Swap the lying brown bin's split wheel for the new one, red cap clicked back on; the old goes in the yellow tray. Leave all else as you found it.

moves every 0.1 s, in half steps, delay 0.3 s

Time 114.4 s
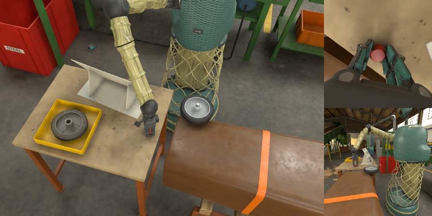C555 R491845456500600500476500597035e453700528

hold
R502476501
R502450501
R507424504e498452527
R516412508500498500500
R536416518500492500500
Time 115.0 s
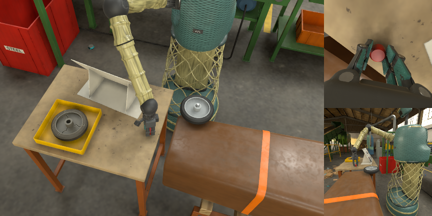C555 R491840456500600500476500597035e452696530

R556430532502486501500
R573452542502482501500e529454513
R587472549500478500500e540462504
R595488551500474500500e543472496
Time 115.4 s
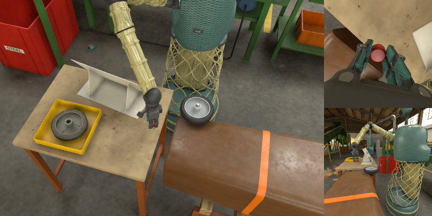C555 R497825459500600500472500596035e452687535

R595496551501472498500e543482491
R594500553503472499500
R593500555503472499500
R594498553501474498500
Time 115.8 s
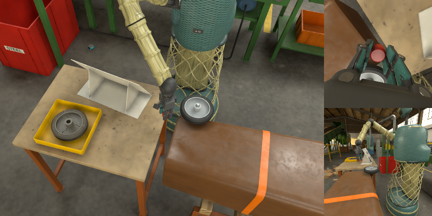C555 R516819469500600499456500590035e460678536

R594500553501476498500e557484488
R594502553500480500500
R592504552500484500500
R584512547501490498500
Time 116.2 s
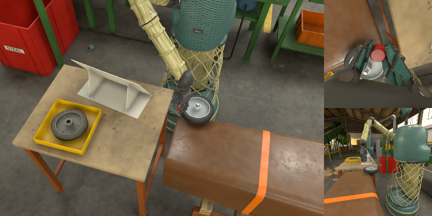C555 R536819481500600500439500579035e471675534

R569520540e563500485
R549526528e556504485
R530526516e537508485
R512518507e515508491
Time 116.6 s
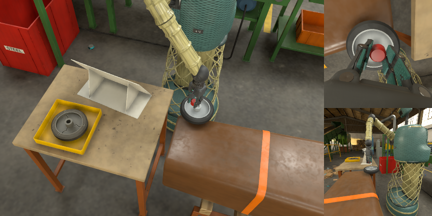C555 R555821492500600500431499572035e486673531

Re504504498
hold
hold
R502510501
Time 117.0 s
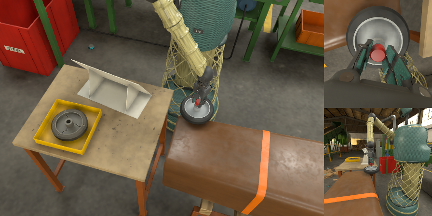C555 R561826495500600500431500572035e495674528

R500520500
R500524500
R500522500
R500522500
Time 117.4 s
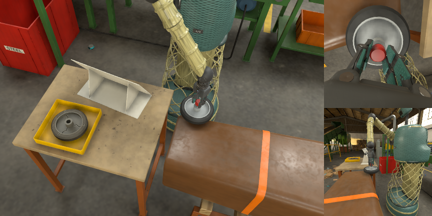C555 R561827495500600501431500572035e495674527

R500520500
R500514500
R500512500
R500506500
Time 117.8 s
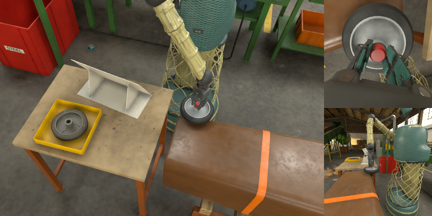C555 R561832495500600500431500572035e497677525

R500500500
R500496500
R500492500
hold
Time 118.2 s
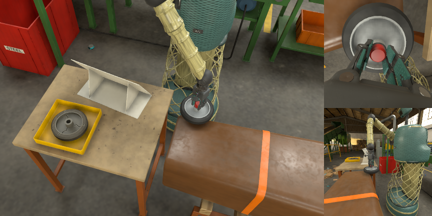C555 R561832495500600500431500572035e497677525

hold
R500492500500500500533
hold
hold
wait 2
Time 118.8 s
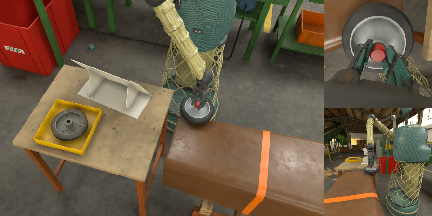C555 R561831495500600500431500572047e496677526

hold
R500484500500500500508
R500460500e488476519
R500434504500500500514
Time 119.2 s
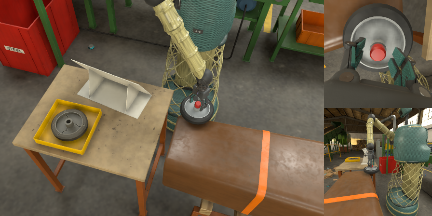C555 R561831495500600500431500572068e496677525

R503416514
R503412530500500500509e470446549
R503424553
R504442561500500500510
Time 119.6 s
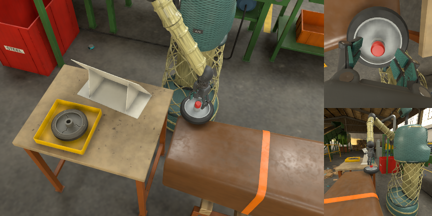C555 R561823495500600500431500572083e493672529

R503462556
R500478538502500501500
R501492517
hold
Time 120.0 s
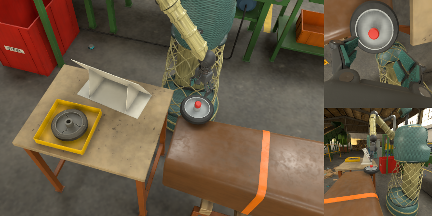C555 R562806505500600499431501572099e488660540

hold
hold
hold
hold
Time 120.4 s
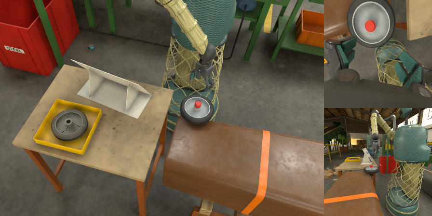C555 R562803510500600500431500572100e488657543

hold
hold
hold
hold
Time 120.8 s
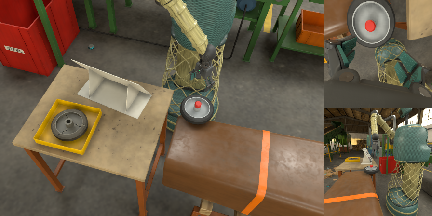C555 R562803510500600500431500572100e487658543

hold
hold
hold
hold
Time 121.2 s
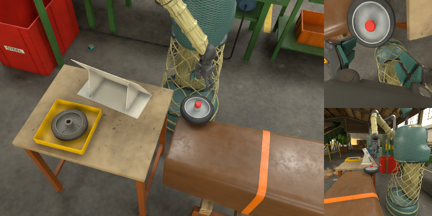C555 R562803510500600500431500572100e487658543

hold
hold
hold
hold
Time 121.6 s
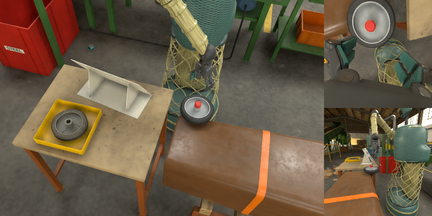C555 R562803510500600500431500572100e487658543

done
